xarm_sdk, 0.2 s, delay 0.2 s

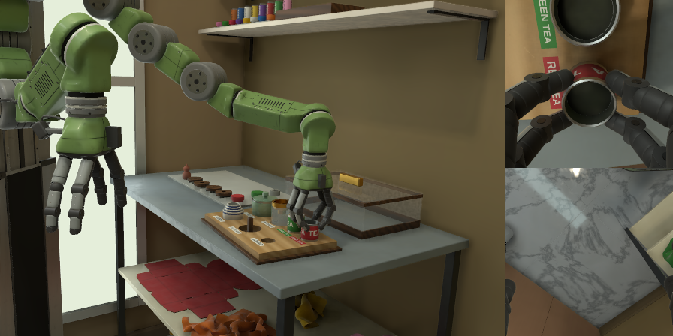R 323 -373 209, 0 0 -100, 0 100 0, 126, tips 18 -74 147, 18 74 147, -18 74 147, -18 -74 147. L 640 121 65, -1 3 -100, 83 55 1, 23, tips 19 20 146, 18 -19 146, -18 -20 146, -18 20 146. Base. Camera 706 -1048 429, -18 96 -19, 98 19 3
right.set_servo_cartesian([323.1, -373.4, 208.9, 179.9, -0.1, 180.0])
right.set_gripper_position(850)
right.move_thumb(18.4, -73.8, 146.7)
right.move_index(18.4, 73.7, 146.7)
right.move_middle(-18.4, 73.7, 146.7)
right.move_ring(-18.4, -73.7, 146.7)
left.set_servo_cartesian([640.4, 120.7, 65.0, 179.3, -1.7, 123.6])
left.set_gripper_position(157)
left.move_thumb(19.0, 20.0, 145.5)
left.move_index(18.4, -19.3, 146.0)
left.move_middle(-18.4, -19.8, 145.8)
left.move_ring(-18.4, 20.1, 146.1)
base.move(0.0, 0.0, 0.0)

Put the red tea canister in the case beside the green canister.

right.set_servo_cartesian([323.1, -373.5, 208.9, 179.9, -0.1, 180.0])
left.set_servo_cartesian([639.9, 120.9, 64.3, 179.2, -1.6, 123.6])
left.set_gripper_position(194)
left.move_thumb(19.1, 23.0, 145.7)
left.move_index(18.4, -22.5, 146.2)
left.move_middle(-18.4, -23.3, 146.1)
left.move_ring(-18.4, 23.3, 146.4)
base.move(-0.1, 0.1, 0.0)
